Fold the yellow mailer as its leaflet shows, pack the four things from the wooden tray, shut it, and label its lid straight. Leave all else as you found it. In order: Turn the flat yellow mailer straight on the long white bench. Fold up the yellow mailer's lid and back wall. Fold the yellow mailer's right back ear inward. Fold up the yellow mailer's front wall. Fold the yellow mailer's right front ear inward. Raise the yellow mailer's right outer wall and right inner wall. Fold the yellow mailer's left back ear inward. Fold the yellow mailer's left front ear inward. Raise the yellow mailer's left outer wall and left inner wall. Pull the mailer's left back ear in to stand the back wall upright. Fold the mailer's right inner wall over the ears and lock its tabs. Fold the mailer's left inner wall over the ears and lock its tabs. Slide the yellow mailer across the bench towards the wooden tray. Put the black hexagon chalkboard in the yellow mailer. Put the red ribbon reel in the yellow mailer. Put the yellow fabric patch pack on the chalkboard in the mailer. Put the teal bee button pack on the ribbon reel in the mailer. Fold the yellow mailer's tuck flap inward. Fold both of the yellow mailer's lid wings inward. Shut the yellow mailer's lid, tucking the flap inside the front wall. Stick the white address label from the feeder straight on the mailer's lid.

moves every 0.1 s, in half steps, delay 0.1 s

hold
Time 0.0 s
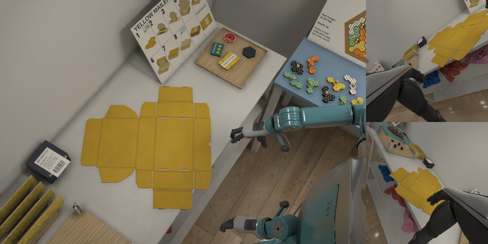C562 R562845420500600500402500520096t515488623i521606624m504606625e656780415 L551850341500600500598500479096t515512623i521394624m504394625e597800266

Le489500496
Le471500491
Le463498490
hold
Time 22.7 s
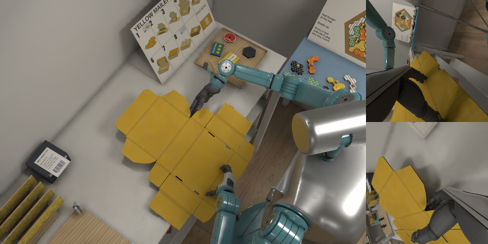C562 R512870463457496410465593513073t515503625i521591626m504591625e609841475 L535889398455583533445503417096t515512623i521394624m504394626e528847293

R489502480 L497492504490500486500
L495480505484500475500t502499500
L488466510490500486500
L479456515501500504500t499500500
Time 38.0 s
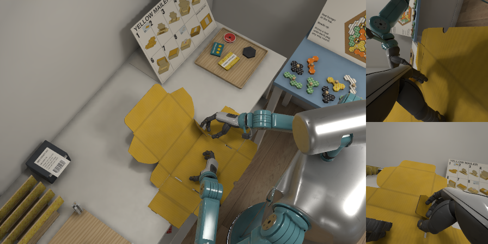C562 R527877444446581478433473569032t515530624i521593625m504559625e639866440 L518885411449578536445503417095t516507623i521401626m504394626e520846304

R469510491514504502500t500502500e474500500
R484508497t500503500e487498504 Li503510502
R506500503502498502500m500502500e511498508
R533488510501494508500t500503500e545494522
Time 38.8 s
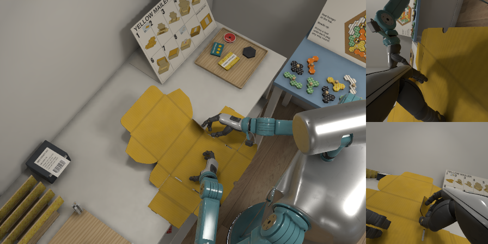C562 R536873446435574483435457562009t517545620i521582626m504556623e658862448 L518885411449578536445503417095t516507623i521401626m504394626e520845304

R604482487505480529500t502513492m500498498 L495512495490498496500
R596500459505480529500t499496502i500492499m500503501 L492502497483494483500
R588518438505480529500t497472511i501500501m500513504 L490492496475490469500
R579528426503480529500t497464511i501504501m500517504 L490482498469486458500t500502500
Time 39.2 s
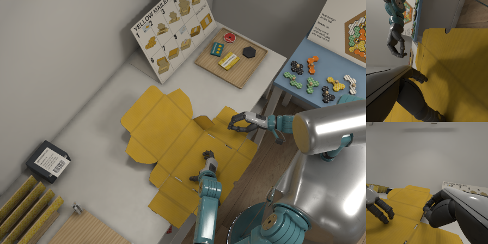C562 R555870443425562477437443553000t518559613i520567624m504554621e678854443 L518885411453582532446503416094t518507623i521402626m504394626e519844305

R574532421503482529500t498475507i501501501m500510503 L486480502466484452500t497504500i502504501
R571536419503482529500t499483502i500505500m500509501 L477484502466484450500t497504500i499492499
R550546419505480529500t500495501i500501500m500502500 L473498502469486454500t498503500i498486497
R513564425505478531500t500495500i500503500m500504500e459530456 L478514500479490466500i498487497
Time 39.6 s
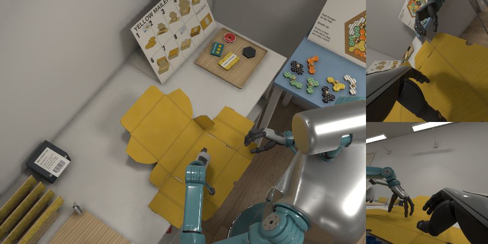C562 R572876424417544466445427541033t515523624i521571625m504571625e689848419 L515882410486599505457498410096t516512623i523404627m504394626e511839317

R474566441504480527500t500498500m500501500 L486524500489494480500
R443552466503486519500 L494528499495498491500i499497499
R433534491502492511500 L498524500
R438518506 L498524498m499499500
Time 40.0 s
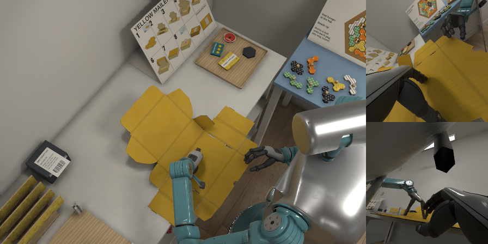C562 R565887414414530458455417533037t515521624i521573625m504573625e674859417 L513885410499600499460499409096t516512623i521396625m505395625e511839320

R456508511 Lm499498501
R479502507 Lm498497501
hold
hold
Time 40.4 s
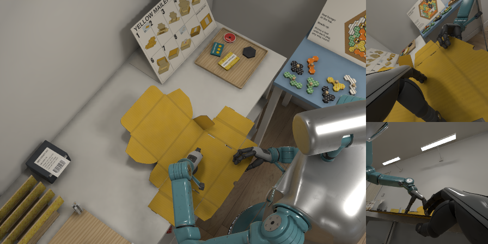C562 R558888415415529457455417532037t515521624i521573625m504573625e669861419 L513885410500600501459500409096t516512623i521395624m505395624e511839319

Lm498497502
Lm497496502
hold
hold
Lm497495501
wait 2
Lm497494500
R500496502498500498500t500501500i500499500m500499500
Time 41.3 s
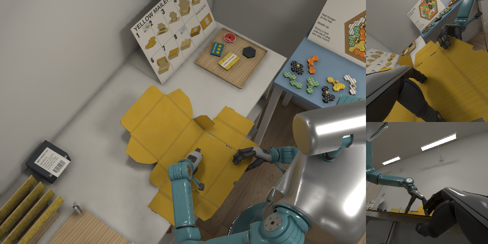C562 R558888415415530457455417532037t515521624i521573625m504573625e669861419 L513885410500600501459501409096t516512623i521395624m505395626e511839319

R500486498493502491500t501508499i500495499m500497499 Lm496494500
R497472495487504480500t500502500i500498500m500498500 Lm496494500
R486454500480506462500t500502500i500499500 Lm496493500
R473444506474508451500t501514497i499491498m500496499
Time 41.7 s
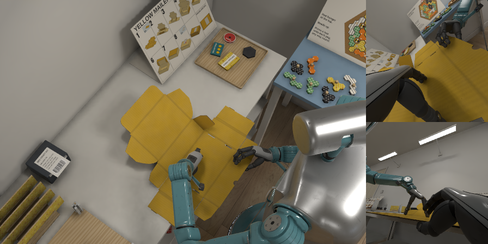C562 R558883414419539456443428540033t514522624i521570625m504571625e675858421 L513885410500600501459501409096t516512623i521395624m504393625e511839319

R461444512471508444500t503530491i499482495m500491497
R450454520472510440500t505537486i499478493m500489496e453504646 Lm499498501
R443466527476510437500t505527490i500488496m500493498e409510641 Lm500499501
R436480528479506434500t502486505i501514505m500505503e375510615 Lm501500501
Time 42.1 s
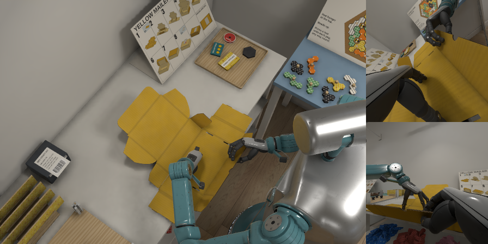C562 R549875417438561451424467556001t514541620i520554621m504560622e668858447 L512885411499600501460500408096t515512623i521394624m500390625e511839319

R432492531483504434500t502480506i501516505m500507504e353506589 Lt500501500m501501501
R433504533484502437500t503480505i501515504e352498562 Lm502503501
R439520536483500444500t503491501i500504501
R447526536482498460500t502501500i500499500 Lm505505502
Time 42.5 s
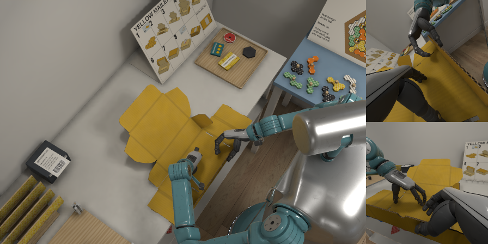C562 R538876423468575442419511558040t516513626i521569626m504567625e640858462 L512885411499600501460501408096t515513623i521394624m499389624e511839319

R460528530489500480500t501507499 Lm504506502
R472524522t500512499 Lm504507502
R484516511t498515498 Lm505508502
Rt497515498 Lm505509502
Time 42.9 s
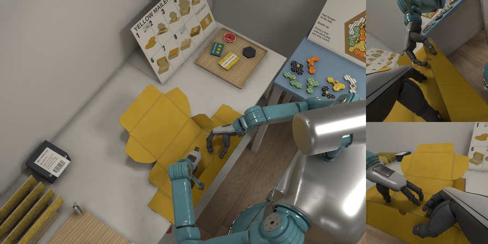C562 R534880426476575438421522557036t518516626i521568626m504567625e633857463 L512886411499600501461501408096t515513623i521394624m500389624e511840319

Rt497515498 Lm506510503
Rt497515498 L505518493
Rt497515497 Lm507511503
R497498504502500502500t497515497 Lm507512503
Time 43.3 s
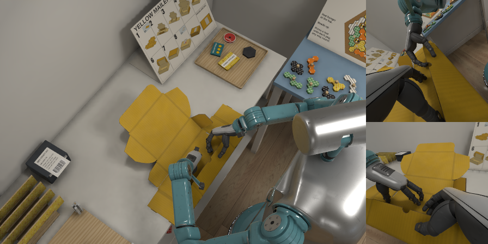C562 R534880426476575438421521557031t516521625i521568626m504567625e633857463 L512885411499600501461501408096t515513623i521394624m502390624e511840319

R509486495503500505500t498515497 Lm507513503
R522474488506500511500t498514497
R532472479512502524500 Lm505513502
R537476476516502537500 Lm504513502
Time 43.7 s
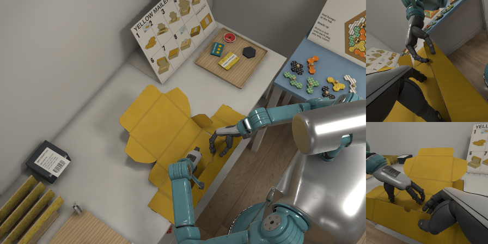C562 R538875423469575442419512558020t514532623i521568626m504567625e639858462 L512885411499600501461501408096t515513623i521394624m505391625e511840319

R541486476515500543500t500504499 Lm504513502
R538494480511498542500t501501500 Lm503513502
R535500484509498540500t501499500
R535490486508498534500t501497501 Lm502513503
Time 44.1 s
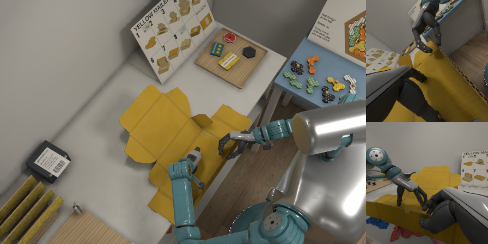C562 R546873419448568448420482557019t514534623i521568626m504567625e658859455 L512885411499600501461501408096t515513623i521394624m506393625e511840319

R538456492507498521500t501496501e554484493
R539438511500498510500i500498500m500499500e537472531 Lm501513503
R539456543494496499500t501502500i500495499m500498499
R547488567488496490500t500498501i500497500m500498500
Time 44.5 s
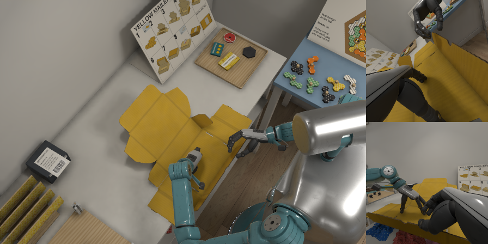C562 R554864422443563448421474556020t515531624i521565626m504566625e668853460 L513885411499600501461501408096t515513623i521394624m505393625e511840319

R572510579485494483500t500502501i500495500m500495500 Lm501513502
R593522573483494481500t500502500i500495500
R601522552483494483500t500504500i500494500m500495500
R592522532484494485500t500505500i500495500m500495500 Lm501512502
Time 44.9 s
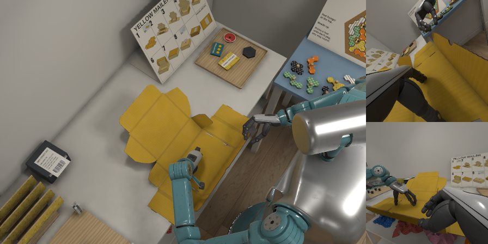C562 R572866436452563438417491555012t515533624i521560626m504562625e683826475 L513885411500600501460501408096t515513623i521394624m505394625e511840319

R571520524488496488500i500496500m500495500
R547516520491496490500t500502499i500497499m500499499
R522508512t501509497i499493498m500496499
R506502503t499500500i500499500m501500500 Lm501512502
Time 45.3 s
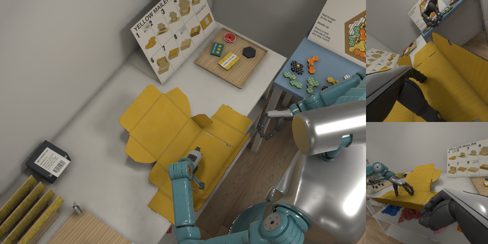C562 R584869440458561433415500552003t516538623i521554625m504557625e688812478 L513885411500600501460501408096t515513623i521394624m505394625e511840319

Rt500505499i500497499m500498500
R500502500t501510496i500494497m500497498
Rt501513495i499492496m500495498
Rt500496502i500504501m500501501 Lm501511502
hold
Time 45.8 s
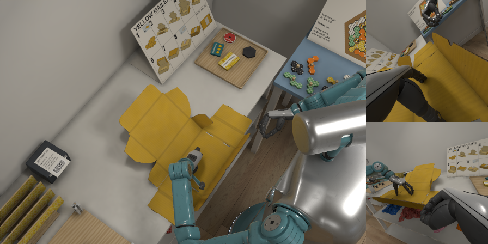C562 R584869440458561433415500552000t515543622i521552624m504553623e688812478 L513885411500600501460501408096t515513623i521394624m504394625e511840319

Re505506493
Re506512487
Re511514484
Re511516482 Lm500511503
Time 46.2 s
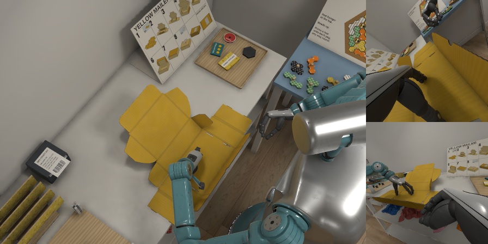C562 R584869439458561433415500552003t515538625i521556625m504556625e689814476 L513885411500600501460501408096t515513623i521394624m504394625e511840319

Re512518480
Re514520476
R498500502e515524472
Re516528466 Lm501511502
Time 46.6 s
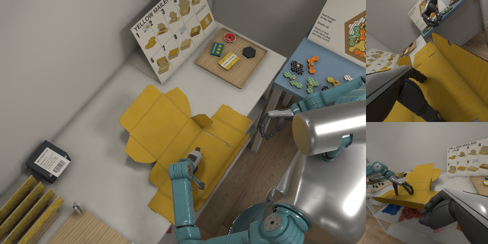C562 R584869439458561433415500552003t515538625i521556625m504556625e692818471 L513885411500600501460501408096t515513623i521394624m504394626e511840319

Re517534458
Re519540448
Re515548438
Re511558425
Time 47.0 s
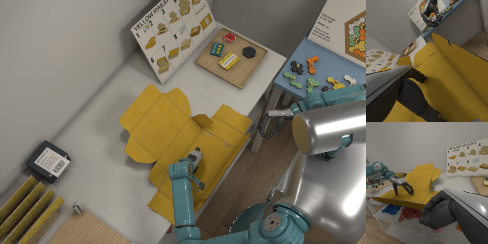C562 R584869440458561433415500552003t515538625i521556625m504556625e695827460 L513885411500600501460501408096t515513623i521394624m504394626e511839319

Re505564414
Re494568406
Re483568400
Re471566398
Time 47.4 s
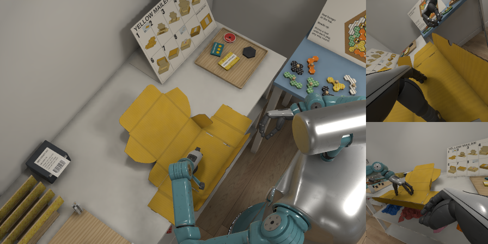C562 R584869440458561433415500552003t515538625i521556625m504556625e694841441 L513885411500600501460501408096t515513623i521394624m504394626e511840319

Re456564399
Re451556408 Lm501510501
Re465534445
hold
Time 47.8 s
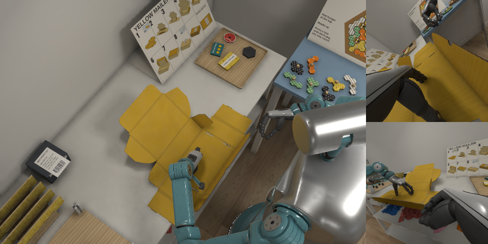C562 R584869440458561433415499552003t515538625i521556625m504556625e686851423 L513885411500600501460501408096t515513623i521394624m504394625e511840319

hold
R493528495
R484558487500498498500
R472568483 Lm501511503
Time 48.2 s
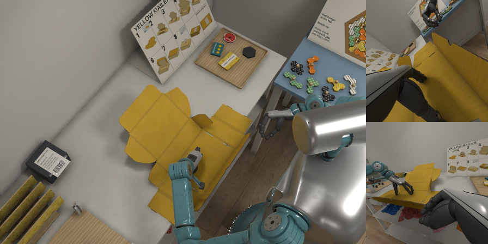C562 R583873439459561433415500552003t515538625i521556625m504556625e684853422 L513885411500600501460501408096t515513623i521394624m504394625e511840319

R462560483500498500500t500497500i500503500m500502500
R457530505500502502500t500495500i500505500m500505500
R455496527498506502500t500498500i500502500m500502500e457528513
R455478537496510501500t500494500i500506501m500506500 Lm502511503
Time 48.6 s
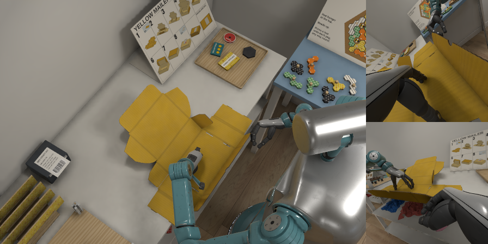C562 R575882438458561432415500552010t515535625i521559625m504559625e677858422 L513885411500600501460501408096t515513623i521394624m504393625e511840319

R454476533496512501500t500498500i500503501m500502500
R459480517498512502500t500493500i500510500m500507500
R464484500500512500500t500498500i500505500m500501500e480510497
R467488488502514500500t500494500i500510500m500506500e490504496
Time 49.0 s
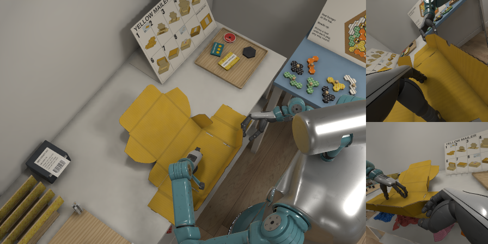C562 R567878443453559434418500558017t515531625i521563626m504563625e670861424 L513885411500600501460501408096t515513623i521394624m505394626e511840319

R467492482503516505500t500498500i500505500m500502500e498500489 Lm501511502
R464500472513522520500t500493500i500510500m500507500e516492468
R462504463523526532500t500498500i500505500m500502500e524486453
R458506460515520521500t500493500i500510500m500506500e494498450
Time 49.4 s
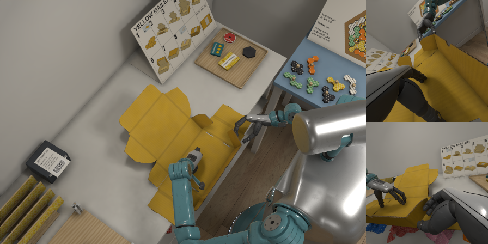C562 R558877439439557446429489569031t515525625i521572625m504569625e672860418 L513885411500600502460501408096t515513623i521394624m504394626e511840319

R453506466500508500500t500497500i501505500m500502500e462514463
R459506469493494491500t501495500i501506500m500504500e459518501 Lm501507501
R469506470493486491500t502501500i501500500m500499500e476514536 Lm501503501
R483504479497488493500i500496500e491508543 Lm501502501
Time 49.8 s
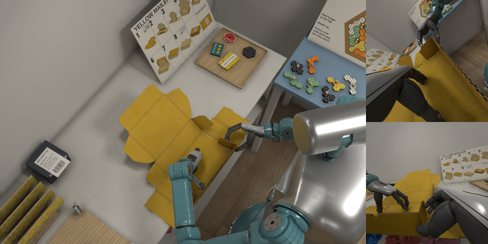C562 R550877432436557448431487571043t514519625i521580625m504573625e665863418 L513885411499600501460501408096t515513623i521394624m504400626e511840319

R494502487499492496500t501502500e499502530 Lm501501502
Rt501509499m500498500 Lm501499502
Rt501511498i500496499m500498499 Lm501498502
R501502506500504500500t500503500i500499500m500500499 Lm501497501
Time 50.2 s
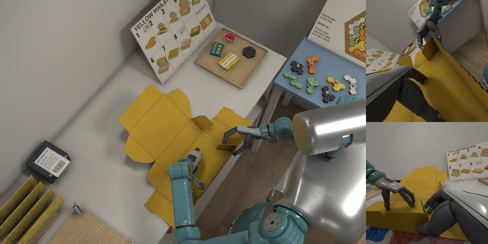C562 R549878429440558445427489567037t514521624i521576625m504571625e665863421 L513885411499600501460501408096t515513623i521394624m504399626e511839319

R505500517500510502500t500498500i500501500m500501500e510496500 Lm501497501
R519496532497516506500t500496500i500503500m500502500e527488496 Lm501496501
R537492545492522513500t500503499i499500500 Lm500496501
R561492557484528522500t501510499i500495500m500499500 Lm500495501
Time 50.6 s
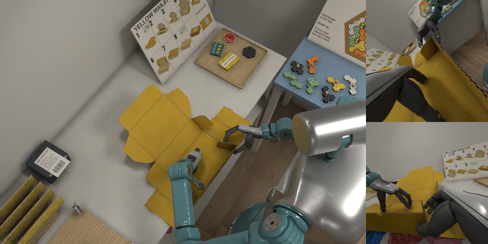C562 R551877432436557448432488572041t514519625i521577625m504571625e668862421 L512885410499600501460501408096t515513623i521394624m504398625e511839319

R576494564477530529500t502518497i500490499m500496499 Lm500494501
R580512566474532532500t503527492i500482497m500491498 Lm500493501
R576536566474534534500t500497501i500500501m500500501
R568566552474536534500t499494503i500500502m500497502 Lm501492500
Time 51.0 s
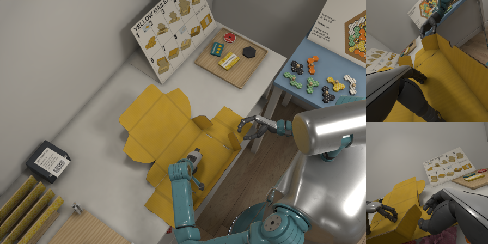C562 R567877447415532459454489588010t517540620i521564623m504566623e688849430 L512885410499600501460501408096t515513623i521394624m504397626e511839319

R561588535474534534500t498491504i500500501e498496548 Lm501491500
R553592521477530531500t499500501i500495500m500495500e477520514
R547588512480524523500t500504501i500494500m499494500 Lm500492499
R539582511485514506500t500504500i500495500m496492498
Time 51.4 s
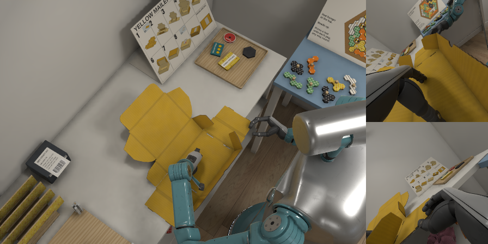C562 R577887454403500477477494597020t515531624i521564625m509567628e684851436 L512885410499600502460502408096t515513623i521394624m504392625e511839318

R499502508498500498500t500499500i500499500m495490497 L499504508498500500500
R499500508499500496500m493492496 Lm500498502 B500500500
Rm495494495 Lm499498501
R504516499494502497500 Lm499501501
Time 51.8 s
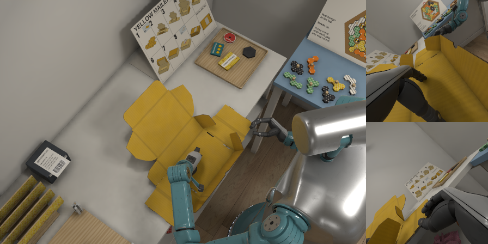C562 R577887455402494479480491597015t515532624i521562625m506561626e684852436 L512884411500600504460504408096t515513623i521394624m505388625e511840318

Rm497498497 Lt500499500m499503501
Rt500501500i500499500m497498499 Lm499506501
R511514494493502495500t500505500i500495500m498497501 Lm499507501
R522514488491502492500 Lm499508502
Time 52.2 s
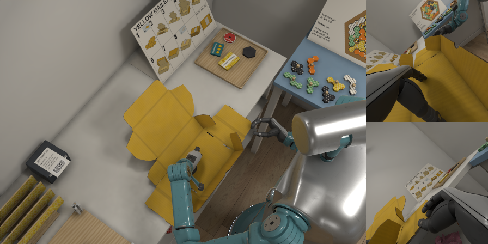C562 R577886455402494479480492598015t515532624i521562626m505561624e684852436 L512884411500600504460503408096t515512623i521394624m504387624e511840318

R531520483490504490500t500505500i500495500m499495500 L498512498m499509502
R531522483491506492500t500501500i500498500m500499500 L500514500m500505501
R522530488491506492500t501508497i499494498m501498499 L502516498m501500499
R513538496493506493500t500501500i500499500m500498500 L501520496
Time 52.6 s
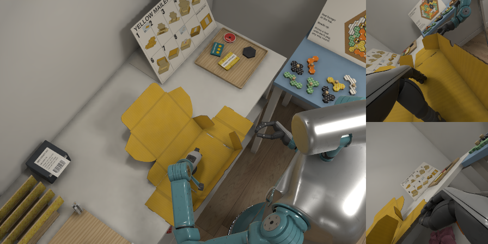C562 R583891452401499483483498599006t515536624i521557626m504558625e688849432 L512885411500600503460502408096t515512623i521394624m504395626e511840318

R506536501495504495500t500506498i500496498m500498499 L501520496
R502530500497504495500t501510497i500493498m500497499 L501520496m500499500
R500518500t500497501i500502501m500501501
Rt500498501i500501501m500501501 Lm500498501
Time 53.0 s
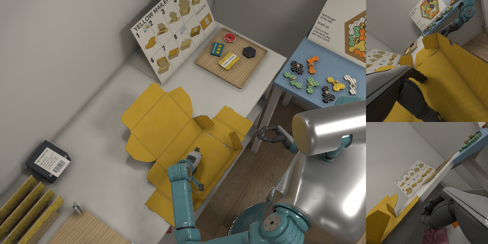C562 R585897452401501486486502599000t515543623i521553624m504555624e686851430 L512886411500600503461503408096t515513623i521394624m504395624e511840318

Rt500496502i500503501m500500501
Rt500498501
Lt500499500m500497501
hold
Lm500497501
Lt500498500
Lt500497500m500497501
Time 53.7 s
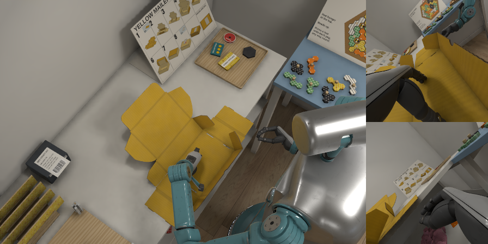C562 R585898452401502486486502599003t515538625i521556626m504556625e686851430 L512886411500600503461503408096t516512622i521394624m504394625e511840318

Lt500496501
Lt500495501
Lt500494502
hold
hold
Lt500495501
Lm499497500
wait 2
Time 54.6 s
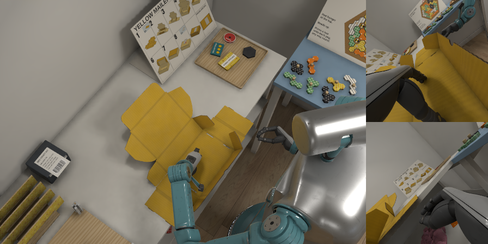C562 R585898452401502486486502599003t515538625i521556626m504556625e686851430 L512886410499600503460503408096t516511623i521394624m504393625e511840318

hold
hold
hold
Lm499498501
Lm499499501
Lt499495501
hold
hold
hold
hold
Lm499499500
hold
hold
Lt500495501m500499500
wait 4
Lm500499501
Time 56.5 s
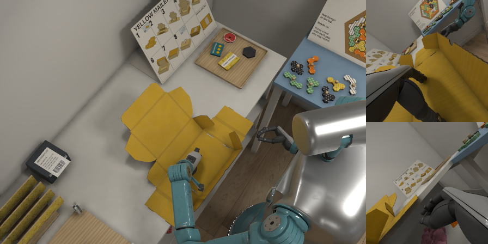C562 R585898452401502486486502599003t515538625i521556626m504556625e686851430 L512886410499600503461502408096t515511622i521394624m504393625e511840318

hold
hold
Lm499499502
hold
Lm499500501
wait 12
R498498502500498498500
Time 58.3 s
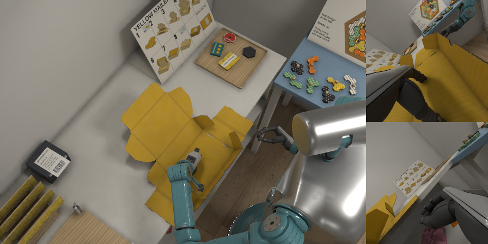C562 R585898452401502486486502599003t515538625i521556626m504556625e686851430 L512886410500600503460503408096t515511622i521394624m504393625e511840318

R496478499504486489500t500497500i500503500m500503500
R491456494512470478500t500498500i500502500m500502500
R480436488518456468500t500493500i500507500m500507500 Lm500500501
R468428484521446461500t500498500i500502500m500502500
